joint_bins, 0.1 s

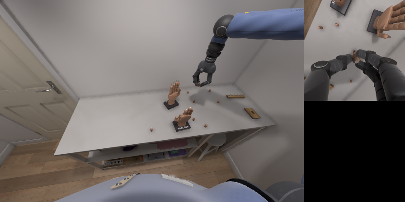R joints 116 48 -118 106 -78 14 104, 751 -337 1129, 1 0 -100, 75 66 1, 6, tips 0 -15 177, 15 14 178, -15 13 179. Torso joints 794. Base. Camera 135 -4 1608, 67 3 -75, 4 -100 0

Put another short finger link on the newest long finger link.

135 127 122 143 133 128 144 0 128 128 128 128 128 128 128 128 128 127 128 128 128
